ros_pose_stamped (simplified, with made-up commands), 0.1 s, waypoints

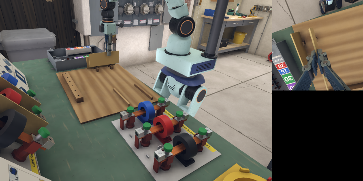R 319 -308 127, 0 0 -100, 6 100 0, 3. Base. Camera 816 727 491, -50 -72 -48, -83 55 5
pose: {position: {x: 0.3190, y: -0.3081, z: 0.1267}, orientation: {x: 0.029, y: 1.000, z: -0.002, w: 0.002}}
gripper: {position: 0.0033}
base: {forward: 0.0000, left: 0.0000, turn_left: 0.000}

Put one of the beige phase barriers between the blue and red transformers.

pose: {position: {x: 0.3267, y: -0.2453, z: 0.1679}, orientation: {x: 0.031, y: 1.000, z: 0.001, w: 0.000}}
gripper: {position: 0.0005}
base: {forward: 0.0001, left: 0.0004, turn_left: 0.000}
